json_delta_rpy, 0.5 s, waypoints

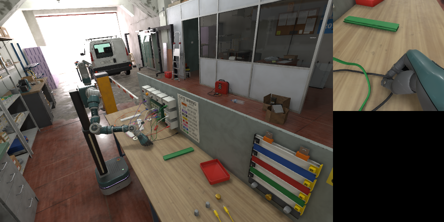R 377 -668 874, 59 -6 -81, -14 -99 -3, 0, tips 17 41 125, 17 51 125, 6 45 63, -10 43 56, -22 42 51. Base. Camera -23 -1815 1763, 41 80 -44, 86 -50 -11

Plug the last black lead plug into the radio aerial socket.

{"arm": {"position": {"x": -42.7, "y": 8.9, "z": -1.6}, "rotation": {"roll": 0.1, "pitch": 0.2, "yaw": -0.1}, "thumb": {"thumb_x": -0.9, "thumb_y": 14.9, "thumb_z": -5.5}, "index": {"index_x": 1.9, "index_y": -13.9, "index_z": -5.4}, "middle": {"middle_x": 0.0, "middle_y": -0.1, "middle_z": 0.0}, "ring": {"ring_x": -0.1, "ring_y": 0.3, "ring_z": -0.2}, "little": {"little_x": 0.7, "little_y": -0.8, "little_z": 0.7}}, "base": {"forward": -0.2, "left": -0.1, "turn_left": -0.1}}
